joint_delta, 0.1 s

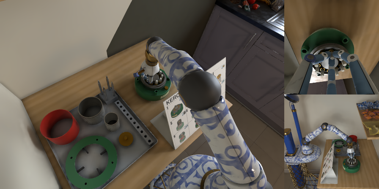R joints -6 48 -30 75 26 55 2, 643 -124 965, 13 -5 -99, 87 -48 14, 6, tips 0 -10 146, 10 6 146, -10 6 145. Torso joints 571. Base. Camera 264 264 1636, 39 -37 -84, -62 -78 5

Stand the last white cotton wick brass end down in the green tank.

R501502502502501495499494t500509495i488493493m512495493 B500500500
